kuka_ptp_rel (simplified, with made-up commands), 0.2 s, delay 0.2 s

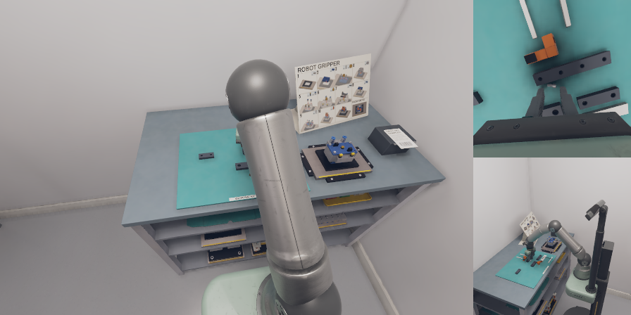R joints -18 36 -23 102 18 43 -1, 570 -4 40, 4 -3 -100, -22 -98 2, 28. Torso joints 531. Base. Head -9 49. Camera 10 138 660, 65 -10 -75, -15 -99 0

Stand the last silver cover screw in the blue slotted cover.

PTP_REL {A1 0.22, A2 0.66, A3 0.35, A4 0.05, A5 0.28, A6 -0.71, A7 -0.13}
